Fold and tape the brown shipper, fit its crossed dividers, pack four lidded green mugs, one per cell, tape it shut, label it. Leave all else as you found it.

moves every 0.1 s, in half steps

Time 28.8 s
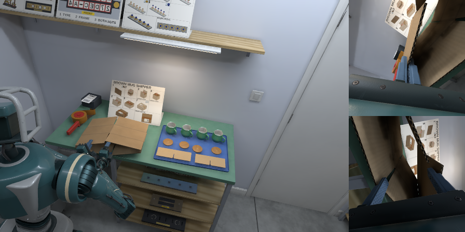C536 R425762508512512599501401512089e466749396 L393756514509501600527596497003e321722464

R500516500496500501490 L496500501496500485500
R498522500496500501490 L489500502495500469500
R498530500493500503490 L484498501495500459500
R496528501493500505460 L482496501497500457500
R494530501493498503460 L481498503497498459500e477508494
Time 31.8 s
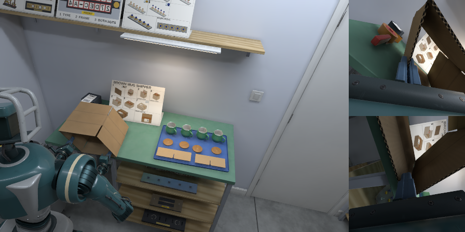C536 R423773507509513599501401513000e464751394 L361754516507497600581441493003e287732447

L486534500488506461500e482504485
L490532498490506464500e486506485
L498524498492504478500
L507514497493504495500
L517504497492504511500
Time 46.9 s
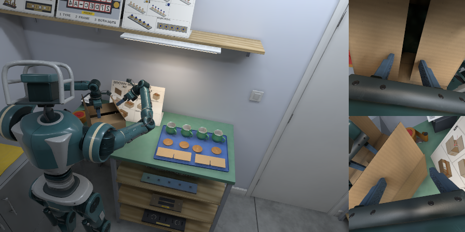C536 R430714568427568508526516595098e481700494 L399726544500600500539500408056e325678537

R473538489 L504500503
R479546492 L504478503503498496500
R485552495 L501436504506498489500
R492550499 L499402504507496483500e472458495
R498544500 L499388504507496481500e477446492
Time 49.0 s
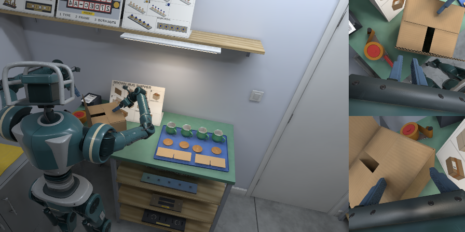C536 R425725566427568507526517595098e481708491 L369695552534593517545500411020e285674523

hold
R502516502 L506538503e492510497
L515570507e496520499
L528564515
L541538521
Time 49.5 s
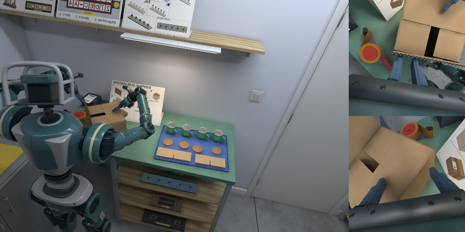C536 R425725566427568507525517595098e481708491 L373706554533593517545500411020e285677524

L552520527
L558514530
L554516527
L549524525
L543532522
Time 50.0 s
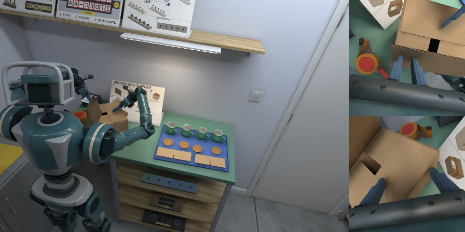C536 R426725566427568508526517595098e482707491 L386710560533593517545500411020e297679531

L539540519
L534546516
L526552513
L519554507
L510550504
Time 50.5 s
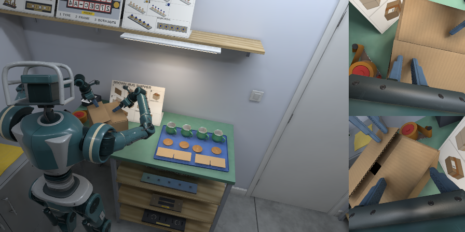C536 R425725566427568508526517595098e482708491 L393722564533593518545501411020e303684533

L506536501
hold
hold
R500500502515498494500 L502514500
R497486504526498490460 L502516500
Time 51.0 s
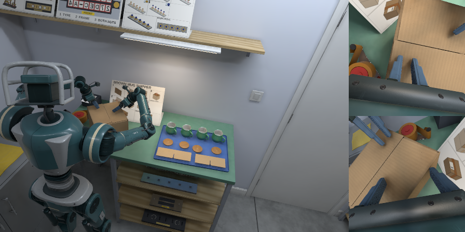C536 R425724566428569512526511596098e482708491 L393724564534592518545501411020e303686533

R485482504526498492460
R473486502517500495460
R456496497509500497460
R444502493504500499465
R439506492
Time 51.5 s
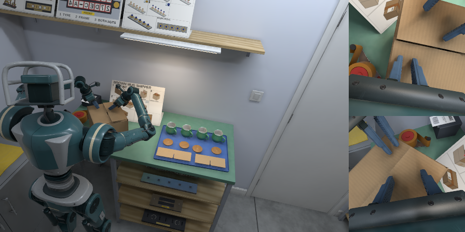C536 R416721564431570519526500597055e483709490 L393724564534592518545501411020e303686533

R439504490
R441504490
R449508491
R468520497
R488530500 L502514500498502500540
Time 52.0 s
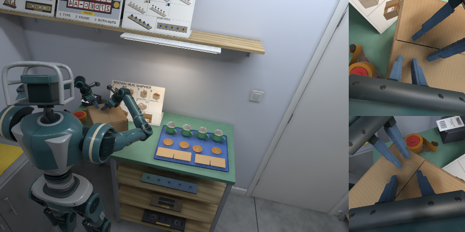C536 R404723562430569519526499597042e478711492 L393724564534592518545501411020e303686533

R500524502 L502500500
L494484499495498503500
L457472503486484512500e492470499
L416472506474470520500
L389486509469464525500
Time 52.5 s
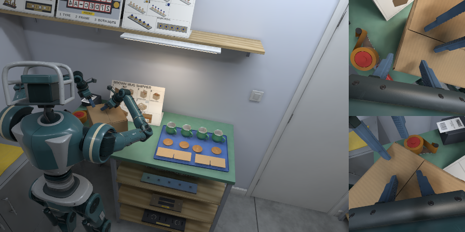C536 R403723562429568519526499597042e478712491 L381719564523597510557495418060e301681532

L381500508467462527500
L381514508465462527500
L388530505465462527500
L410562503467462527500e485510493
L439590500467462527500
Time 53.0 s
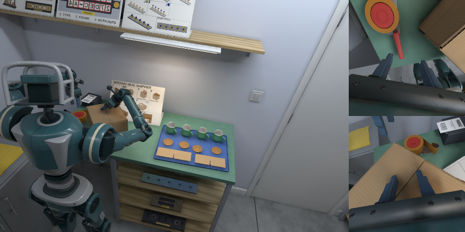C536 R403723562429568519526499597042e478712491 L354727564501599483583490446060e294681529

L464606498467462527500
L479612494467464527500
L483614493467464527500
L487604496469466525500
L492566499481478515500
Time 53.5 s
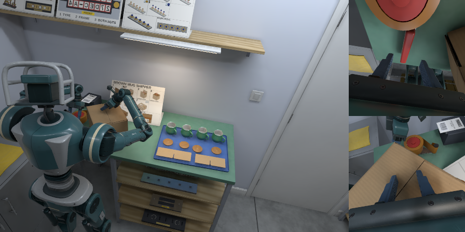C536 R403723562429568519526499597042e478712491 L349755563490588453597499477060e305694532

hold
L500502502
L500500502502500500500
hold
L502502502
hold
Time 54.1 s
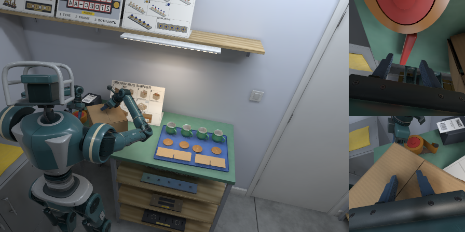C536 R403723562429568519526499597042e478712491 L349756563490588453598500479060e306695532

hold
hold
L502502502
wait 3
L499530504
L499558504500502500500
L499572504e522524502
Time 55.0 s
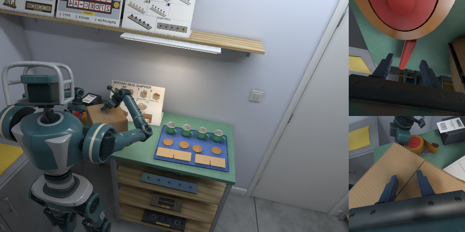C536 R403723562429568519526499597042e478712491 L349762563490588453598500478060e307698532

L499566504500504500500
L500552502
L500536500500500500460
L500518502500500500460
L500506502500500500460
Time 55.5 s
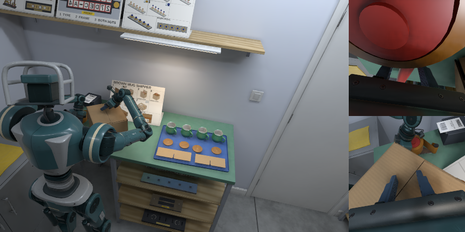C536 R403723562429568519526499597042e478712491 L349773563489587453597500477047e311703532

L500502502500500500460
L500500502500500500462
hold
hold
hold
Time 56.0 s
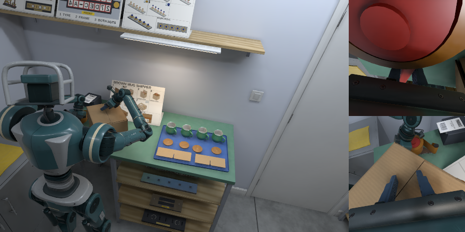C536 R403723562429568519526499597042e478712491 L348773563489588453597500477022e311703532

L502494502
L501464504502504500500
L503428507506512501500
L504402511514530500500
L508394514520548499500
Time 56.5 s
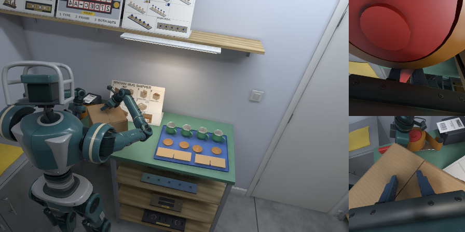C536 R403723562429568519526499597042e478712491 L349758564482590460593502462022e308696533

L513394518522556500500e487434506
L515396521522558500500e491432505
Re502498500 L517396521522558500500e495428503
L519396521524558500500e496422499
L521394522524558502500e499418496
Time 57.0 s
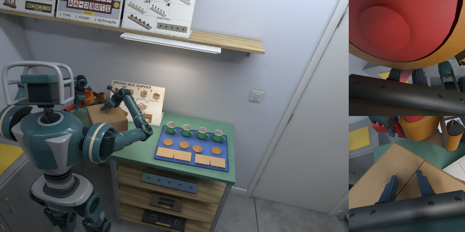C536 R403723562429568519526499597042e479712491 L353730569469595494560515421022e306678534

L519394521524558502500e494418489
L520392524524558502500e492430486
L521394522524556502500e491440484
L523394522526556502500
L525392522528556503500
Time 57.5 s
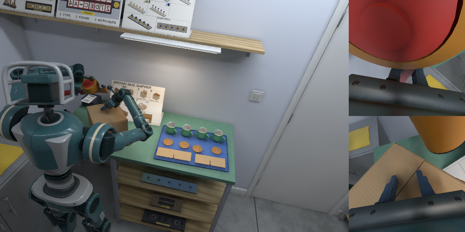C536 R403723562429568519526499597042e479712491 L358702574472591531512536407022e304660530

L525390522528556505500
L525390522528556505500
L527390521530554505500e482460477
L529392519530552505500e484464477
L539396509531552507500e487468480
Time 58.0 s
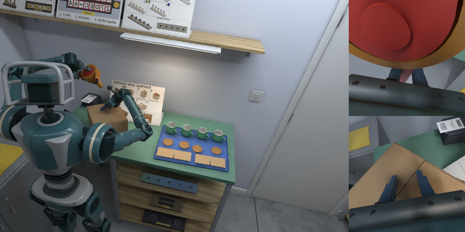C536 R403723562429568519526499597042e479712491 L365673579490577564465557426022e300650525

L553404497533552508500
L573430478535552508500
L588458460535550506500
L596478447537548506500
L597488443537546506500
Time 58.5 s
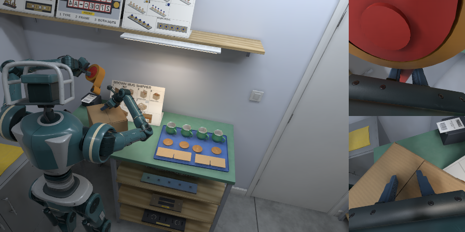C536 R403723562429568519526499597042e479712491 L386659569519551584434570472022e301646523

L597494442539546507500
L597494442542544505500
L596492439544542505500
L596492437546540506500
L596492437548540504500
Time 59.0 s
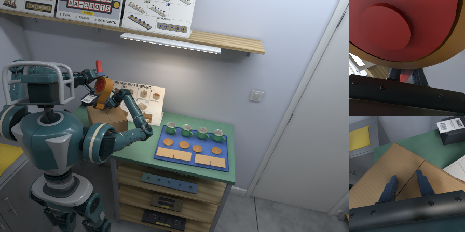C536 R403723562429568519526499597042e479712491 L412657553549517585429564528022e311645526

L594490437548536502500
L592490435551534499500e563500511
L589490430553532497500
L573490419556528495500
L550488407556524493500
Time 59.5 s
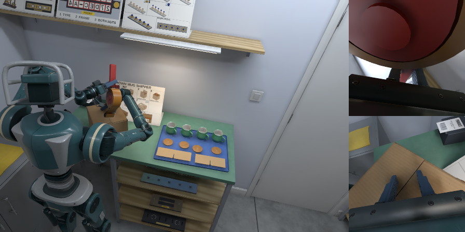C536 R403723562429568519526499597042e479711491 L434654533571478567444538573022e328646529

L524494397556522491500e554498495
L503504397553520489500e550500494
L496532426539514488500e546516502
L498554465524508492500e543530507
L499542492
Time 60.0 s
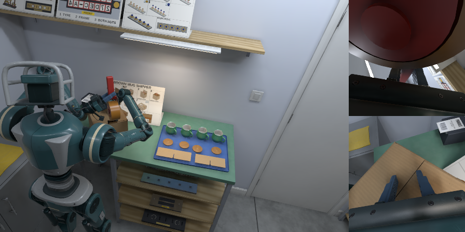C536 R403723562429568519526499597042e479712491 L435661514576452544456512589022e341649529

L500514500
L500500502
hold
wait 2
L501498504
L501498506
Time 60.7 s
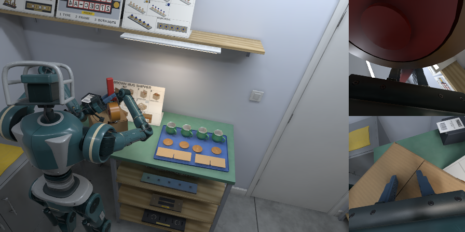C536 R403723562429568519526499597042e479712491 L435662514576452544456512589022e343650529

hold
hold
hold
L497534508
L494570513
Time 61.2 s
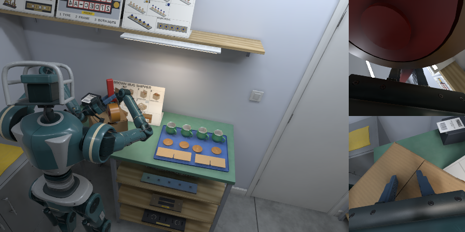C536 R403723562429568519526499597042e479712491 L435667515576452544456512589022e343652530

L495588517e524556514
L495586517e513564516
L493572517e495572519
L490554521e481568517
L489528527e463546516
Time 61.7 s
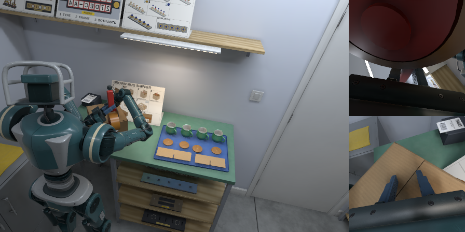C536 R403723562429568519526499597042e479711491 L433685519576452544456512589022e344669535

L489510527
L490500525
L490498521
L493490519
L495482515504500503500
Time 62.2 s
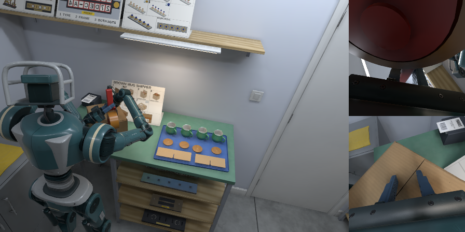C536 R403723562429568519526499597042e479712491 L431684523575452545456515589022e338672536

L496472513
L496468513504498501500
L495466515504498501500
L495466515
L495466515504500503500e483464493
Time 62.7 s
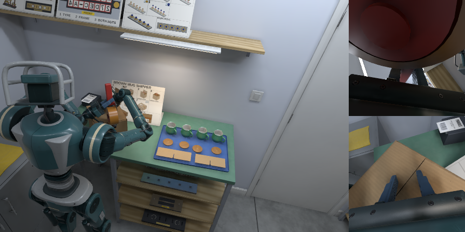C536 R403723562429568519526499597042e479712491 L430677525575452546456518588022e333667536

L496466513
L498466510
L499468508
L496486513508498503500
L492500521506498503500
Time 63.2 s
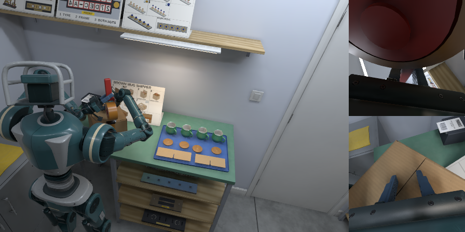C536 R403723562429568519526499597042e479712491 L429670527575452546457517588022e330661535

R504522503 L491506527506498503500
R505518505497500495488 L491506529
R512504510 L492506525
R522492514 L493504519
R519488509
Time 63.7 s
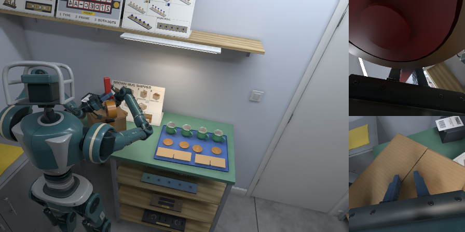C536 R406722564430569518526500597030e479710492 L427671532575453546456515588022e326661535

hold
hold
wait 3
R500500500
hold
L501498496
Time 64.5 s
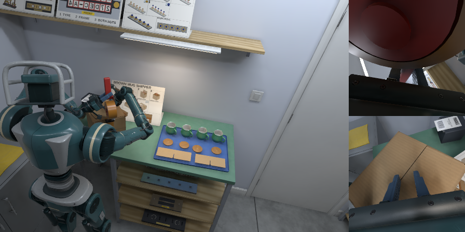C536 R407721564431570519526500597030e479709492 L427671531575452545456514589022e326661534

hold
hold
L500500498
hold
hold
R534500516 L500498500
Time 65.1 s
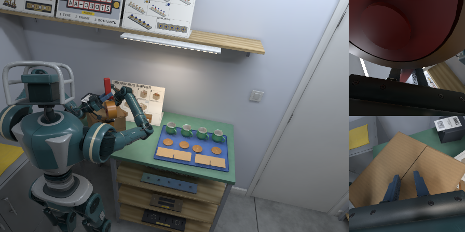C536 R407721564431569519526500597030e479709492 L427671531575452545456514589022e326661535

R567502534500502500500
R577506537 L497498506
R560512528 L494498513498500498500e488494500
R532518516 L482498535496500497500e472494497
R509524506 L472498560494500497500e452496496
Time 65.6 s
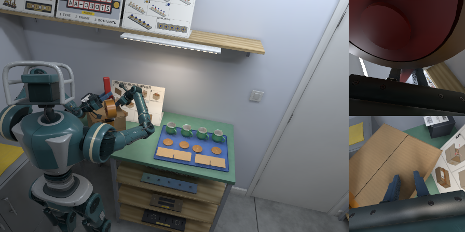C536 R421723571430569519527500596030e481707492 L425671534575452546456516589022e323661534

R502526500 L463502573494500497500e440500494
L462504581498498500500e443500490
L463506587500496500500e445500491
L463506589500496500500e453502490
L460506591496496497500e455506490
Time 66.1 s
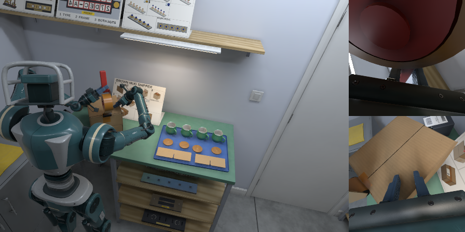C536 R422723571429568520527499596030e481708491 L416671552574453549458526587022e310661532

L458508594491496494500e459510491
L457510598487496494500e463512492
L455512600485496493500e469510491
L455512600487496492500e473514493
L455520598487496496500e477514494
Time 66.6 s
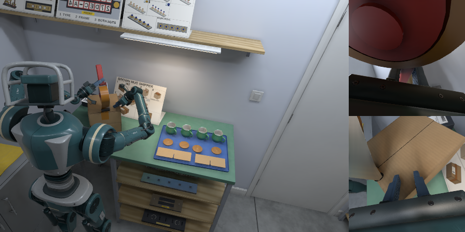C536 R422723571429568520527499596030e481708492 L405671574569455557461543581023e300664530

L458526592481498493500e482516497
L458528590481498493500e486516498
L461528589481498493500e490514498
L461530589477498492500e496518501
L461528585473498489500e496516501
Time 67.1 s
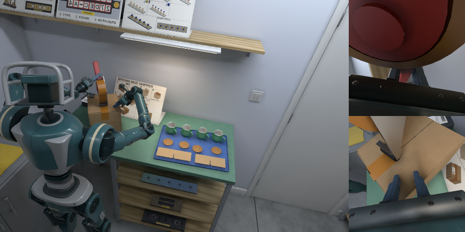C536 R422723571429568520527499596030e481708492 L394676597565461566466562571023e297668529

L460528580470498487500e498512502
L462542581464500484500e503518505
L462560581460500483500e507526507
L465578577458498483500e511530508
L468588568458498483500e513534508
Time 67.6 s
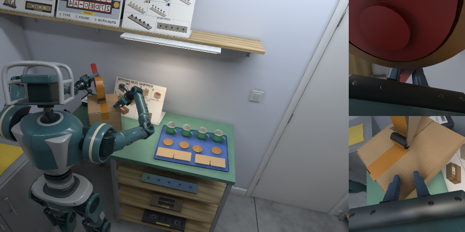C536 R422723571429568520527499596030e481708491 L383688617560475576479587544022e298673531

L475598553462498483500e515542509
L481600539468498486500e517542509
L492570521485500495500e513528506
L501532506501500504500
hold
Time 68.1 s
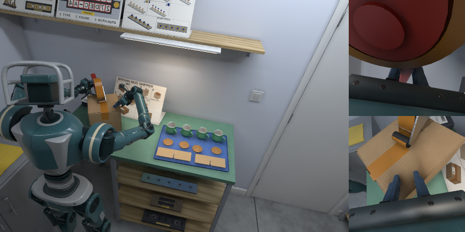C536 R422723571429568520527499596030e481708491 L379705626557490581493598517023e300680532

hold
L508508491
L514508480
L514508478
L511508484
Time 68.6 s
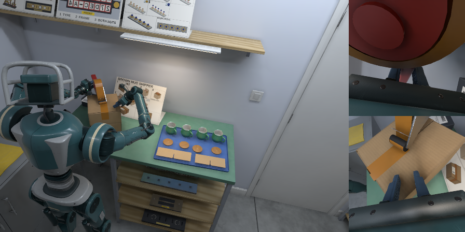C536 R422723571429568520527499596030e481708491 L380706623557490582492598517023e300679532

L508520491
L505534495
L505544495
L505554493
L506566491
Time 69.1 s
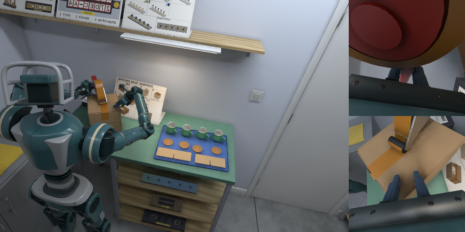C536 R422723571430568520527499596030e481708491 L381707622557492582492599515023e300680532

L508568487519500507500
L513542474536500514500e513528504
L519510459553500521500
L527484448563500523500
L530468442565498521500
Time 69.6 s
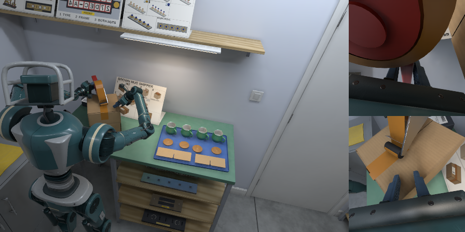C536 R421723571429568520527499596030e481708492 L384704616561485578480592533028e299679531

L532456441565498521500
L532448441565498523500e510490504
L535458437564498527500
L538468433564498531500e504500503
L534484441554500529500e498510500
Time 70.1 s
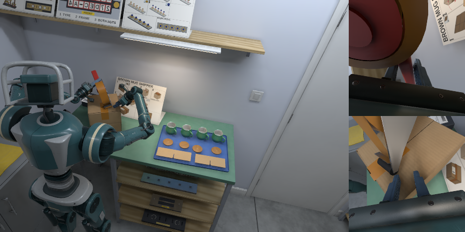C536 R422723571430568520527499596030e481708491 L391689601563462568468567567032e298676531

L523496461544500526500e498510500
L501500504531500521500
L482494546
L474474558520498516500
L480452543516498511500
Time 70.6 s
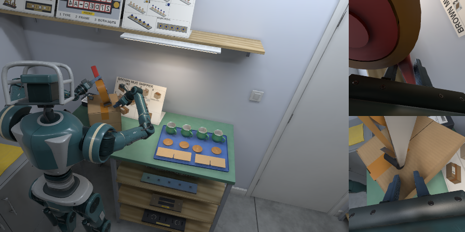C536 R422723571429568520527499596030e481708491 L391683603567458561463552577033e297675530

L492426521515498509500e495460493
L501410504511498506500e490452488
L505404495511500506500e488452486
L505408495510500504500
L505436497
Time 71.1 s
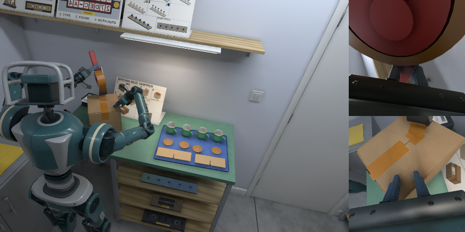C536 R422723571429568520527499596030e481708492 L390661604569456557460543581022e295665528

L504474501
hold
hold
hold
hold
L501500504
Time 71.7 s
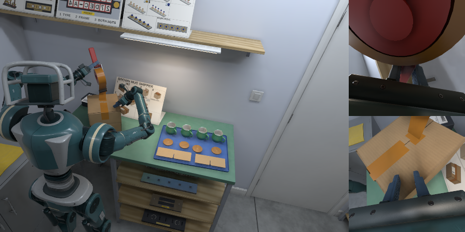C536 R422723571429568520527499596030e481708492 L390657604569456557460542581022e295664527

L501502506
hold
hold
hold
R496506510497504495500
R492490523497508495500 L502500502
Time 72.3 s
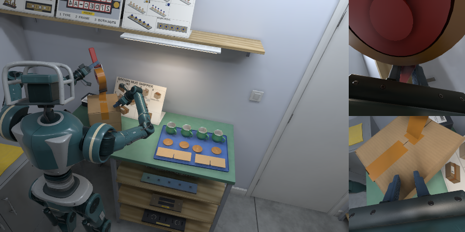C536 R422723572431569521528500596030e481707492 L390658605569456557460542581022e295664528

R483484542498510498500
R478488555500510498500 L500496500498500498500
R477496561500512500500
R479498561500512500500 L500500500
R481500562500510500500
